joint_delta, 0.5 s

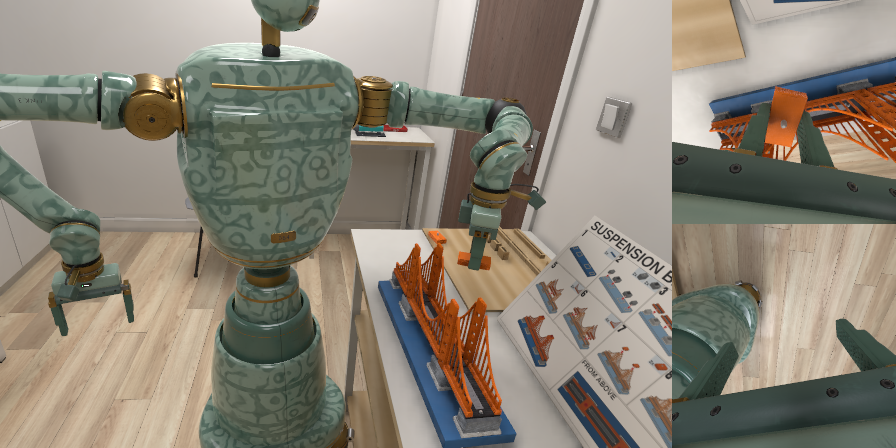R joints -6 101 -57 138 41 -47 85, 152 -398 790, 0 0 -100, 0 -100 0, 110. L joints 92 63 -89 115 120 -107 134, 435 303 969, 0 1 -100, 74 -67 -1, 31. Torso joints 325. Base. Camera 965 -249 1376, -81 38 -44, 40 92 5

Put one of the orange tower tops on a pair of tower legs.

R500500500500499500501500 L573280471253561473705497 B500500500
